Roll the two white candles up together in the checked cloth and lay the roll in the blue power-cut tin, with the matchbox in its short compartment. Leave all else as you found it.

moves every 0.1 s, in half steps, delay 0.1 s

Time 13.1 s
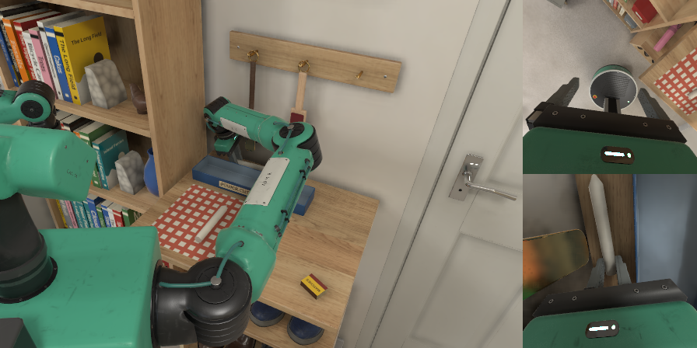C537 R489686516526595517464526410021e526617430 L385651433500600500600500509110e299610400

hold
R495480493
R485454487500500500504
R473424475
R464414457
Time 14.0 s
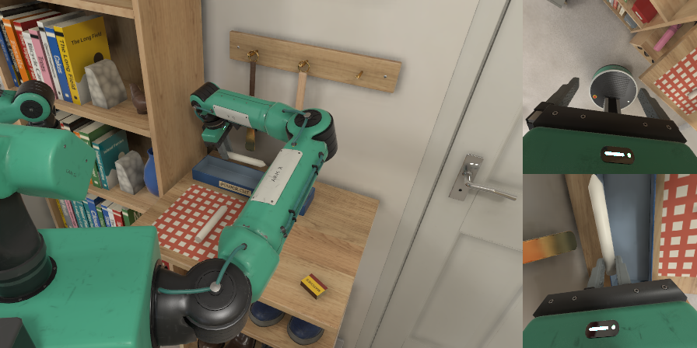C537 R481668498523596518464526410021e532605425 L385651432500600499600500509110e299610400

R493500361489466503500
R490498362487446499500e560492454
R490500362484424496500
R489498363482410492500
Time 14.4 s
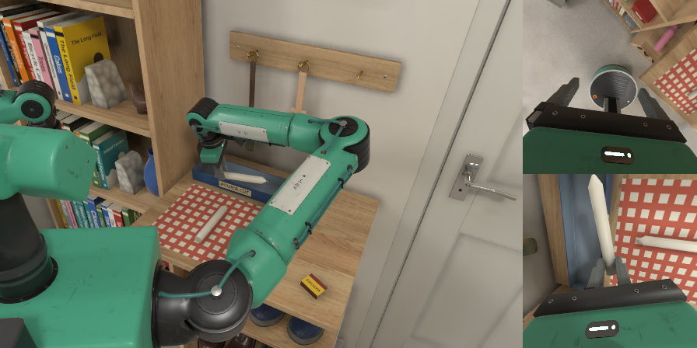C537 R480668470517597518492519402021e548604414 L385651433500600499600500509110e299610400

R491498364482404492500
R491500364483404493500
R491500364484402491500e536502465
R493502370487404490500e528502470
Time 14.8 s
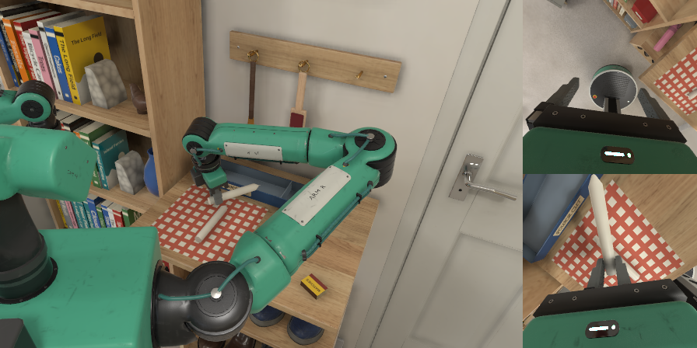C537 R478668442511598517557508418021e558605405 L385651433500600499600500509110e299610400

R496522397490420494500e524512477
R500546431493442496500
R504562472495470497500
R505568498498488499500
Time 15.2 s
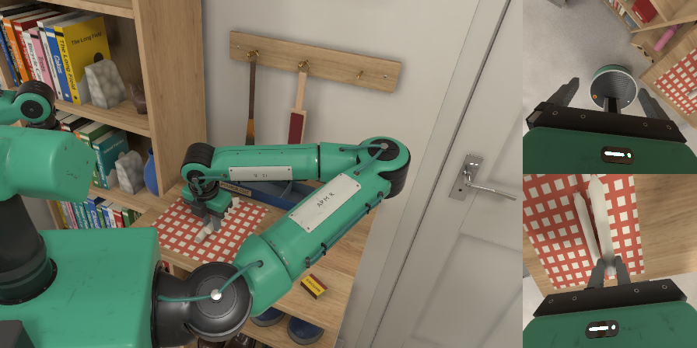C537 R477675424508598516590500456021e563607400 L385651432500600499600500509110e299610400

R503554506
R502534501
R499514497
hold
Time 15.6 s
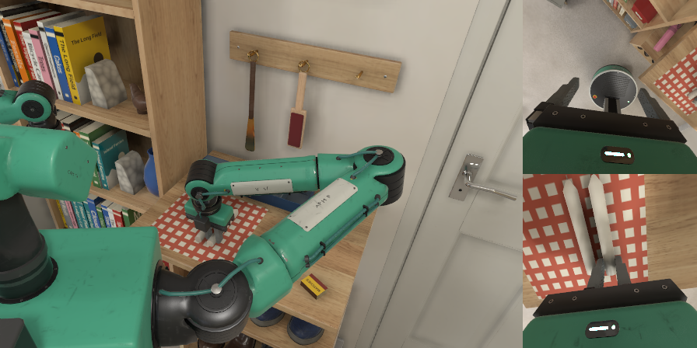C537 R478685425507598516591500458021e564613402 L385651433500600499600500509110e299610400

hold
hold
R499498497500500500510
R499498497500500500506
hold
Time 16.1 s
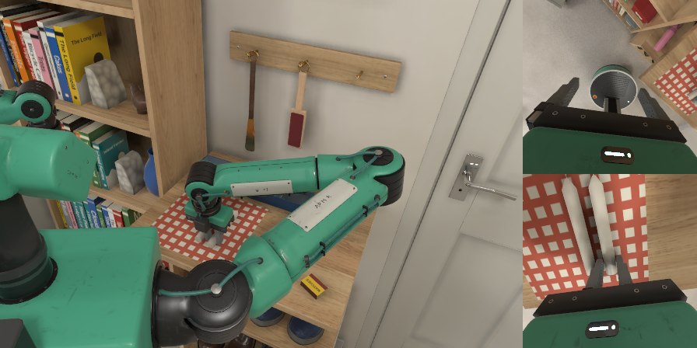C537 R478685425507598516591500458031e564613402 L385651433500600499600500509110e299610400

hold
R500484500
R500458500
R516452504497500501500
